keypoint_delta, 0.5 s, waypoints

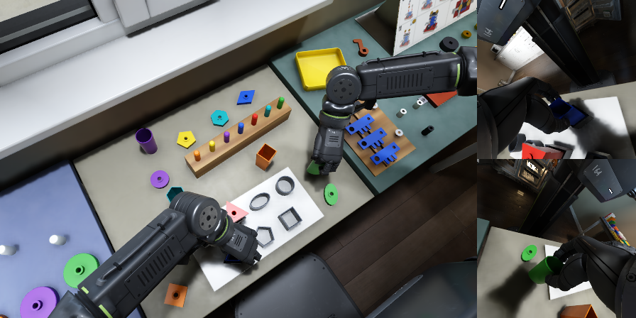R 244 668 267, 0 100 0, -6 0 -100, 24, tips 12 21 104, 20 57 105, 5 58 105, -8 35 48, -18 34 43. L 31 685 52, 0 100 0, -91 -1 41, 34, tips 14 -16 104, 20 -62 105, 6 -62 105, -8 -36 47, -18 -35 43. Base. Camera 1535, 4 93 37, 100 -5 0

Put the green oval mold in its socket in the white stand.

R475475485510500481490500519t502518495i499491498m500491497r500501499l500501499 L480450520481500498519500502t499509500i500492500m500491500r500502505l500502503 B500500500
